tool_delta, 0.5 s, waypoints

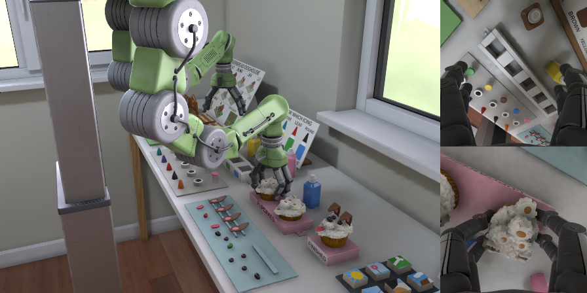R 138 602 1132, 0 100 -1, -73 1 69, 49, tips 18 -33 147, 18 32 147, -18 31 146, -18 -31 147. L 5 476 1566, 0 100 0, 94 0 -34, 126, tips 18 74 147, 18 -74 147, -18 -74 147, -18 74 147. Base. Camera 639, -1 37 93, 100 2 0

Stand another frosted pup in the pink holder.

R499500502500500500497t500502500i500499500m500499500r500501500 L500500500 B500500500
